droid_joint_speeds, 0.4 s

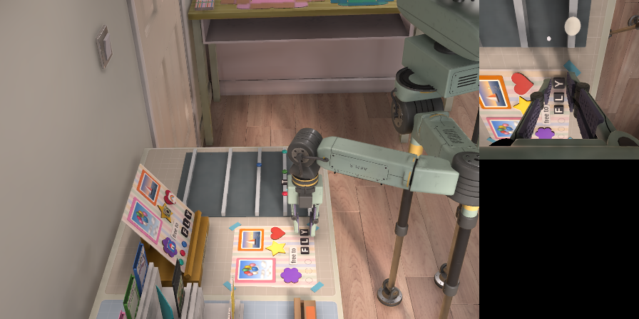R joints -80 98 82 122 79 92 69, 608 127 22, 0 0 -100, -93 37 0, 27. Torso joints 558. Base. Camera 1050 1100 1031, -22 -77 -60, -95 32 -6

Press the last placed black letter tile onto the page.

[0.04, 0.08, 0.05, -0.07, -0.15, 0.19, 0.03, 0.78, 0.000, 0.000, 0.000, 0.000]
